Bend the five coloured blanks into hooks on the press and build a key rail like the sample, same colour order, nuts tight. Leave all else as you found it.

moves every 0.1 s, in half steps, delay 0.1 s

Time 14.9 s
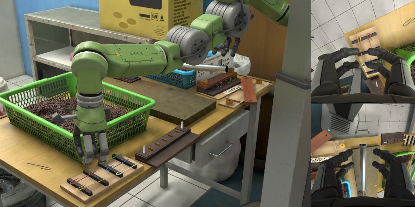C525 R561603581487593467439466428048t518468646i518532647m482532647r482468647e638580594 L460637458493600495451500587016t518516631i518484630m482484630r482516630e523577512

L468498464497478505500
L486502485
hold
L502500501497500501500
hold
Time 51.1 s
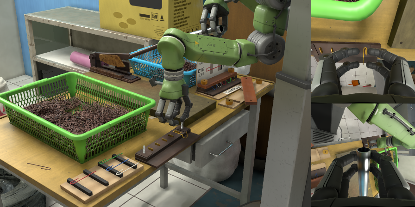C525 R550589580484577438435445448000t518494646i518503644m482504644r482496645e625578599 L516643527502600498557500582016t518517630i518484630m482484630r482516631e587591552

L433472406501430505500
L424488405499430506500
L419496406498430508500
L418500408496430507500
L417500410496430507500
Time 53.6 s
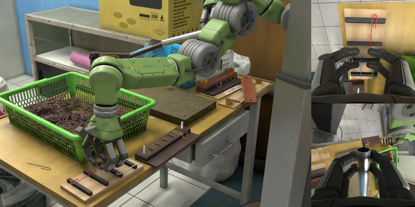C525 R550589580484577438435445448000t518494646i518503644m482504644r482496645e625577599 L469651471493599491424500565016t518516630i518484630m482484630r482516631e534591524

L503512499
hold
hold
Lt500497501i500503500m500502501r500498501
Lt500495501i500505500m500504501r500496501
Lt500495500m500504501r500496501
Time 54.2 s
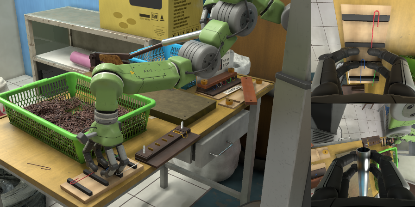C525 R550589580484577438435445448000t518494646i518503644m482504644r482496645e625577599 L469654471492599491424500566015t518516630i518485630m482484630r482516630e534592524

Lt500496500i500505500m500504501r500496501
Lt500496499i500505500m500505500r500495500
Lt500497500i500505500m500505500
Lt500496500i500505500m500500501r500500501
Lt500496500m500499500
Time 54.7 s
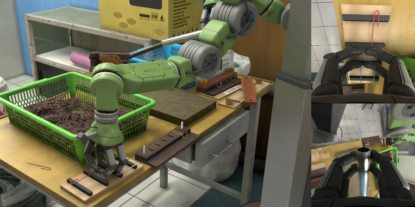C525 R550589580484577438435445448000t518494646i518503644m482504644r482496645e625578599 L469654471492599491424500566001t518509630i518492631m482489631r482511631e534592524

Lt500498500i500501500m500501500r500499500
Lt500500498i500503497m500504498r500496498
Lt500500498i500503497
Li500503498
hold
L502500501
L502486501
L502466501
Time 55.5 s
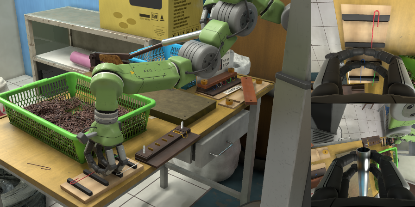C525 R550589580484577438435445448000t518494646i518503644m482504644r482496645e625578599 L469654471493599491424500565000t518508630i518495630m482489630r482511630e534592524

L501436503500506500500
L501418510500516500500
L501416529500546500500
L502428550501578498500
L502442562502596497500
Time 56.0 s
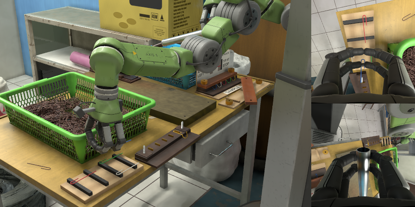C525 R550589580484577438435445448000t518494646i518503644m482504644r482496645e625577599 L469637476490599492441501580000t518508630i518495630m482489631r482511631e535588525

L500452566501600498500
L498462569501600498500
L494472571501600498500
L488482574501600498500
L484492577503600499500
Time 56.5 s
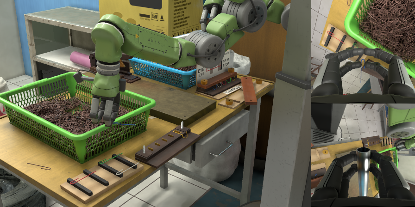C525 R550589580484577438435445448000t518494646i518503644m482504644r482496645e625577599 L468627493489599501524502597000t518508630i518495630m482489631r482511631e538586530

L483498578501600498500
L483500578501600498500
L483500578501600498500
L483500578501600498500
L483500578501598498500e483488516
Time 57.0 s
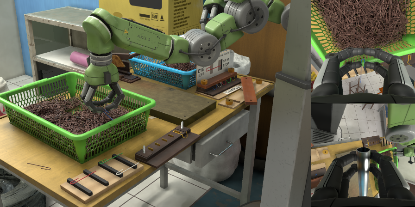C525 R550589580484577438435445448000t518494646i518503644m482504644r482496645e625578599 L463626514495600508591501542000t518508630i518495630m482489631r482511631e536586533

L483500578503598499500e481484516
L483498578502598501500e481482516
L483500578502598501500
L483498578502598501500
L483500578500598500500
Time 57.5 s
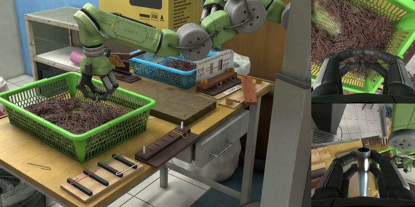C525 R550589580484577438435445448000t518494646i518503644m482504644r482496645e625577599 L458627535504600509590500457000t518508630i518495630m482489631r482511631e531583538

L483498578500598500500
L485498580502598501500
L485498580502600501500
L483500578501598503500
L483500578502598501500
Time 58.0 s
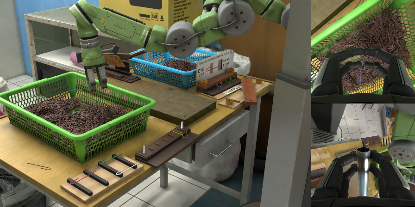C525 R550589580484577438435445448000t518494646i518503644m482504644r482496645e625577599 L454627555509600502523500403000t518508630i518495630m482489631r482511631e523583545

L486498578502598501500
L486498578502598501500
L485498580502598501500
L485498580502598501500
L485498580502598501500
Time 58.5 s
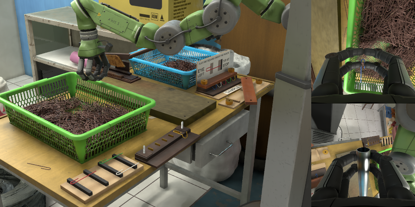C525 R550589580484577438435445448000t518494646i518503644m482504644r482496645e625577599 L449627576508600495439501420000t518508630i518495630m482489631r482511631e516584555

L486498578502598501500
L486498578502598501500
L486498578503598502500
L486498578503600502500
L486500581502600501500
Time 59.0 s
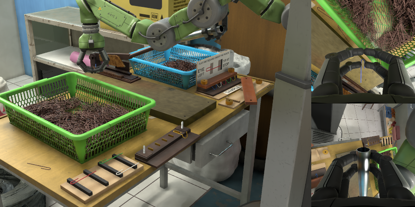C525 R550589580484577438435445448000t518494646i518503644m482504644r482496645e625577599 L444627597501600492400501496000t518508630i518495630m482489631r482511631e510584566

L489508584502596501500
L500530593502580501500
L511554598502558501500
L519566589502532501500
L522564572
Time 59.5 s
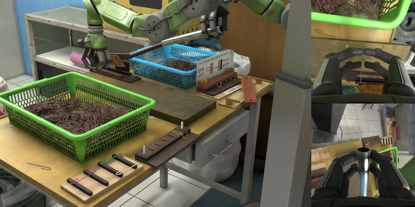C525 R550589580484577438435445448000t518494646i518503644m482504644r482496645e625577599 L443635620497600493420502560000t518508630i518495630m482489631r482511631e508580578

L519550549
L515534530
L508518514
hold
L503498499502500501500
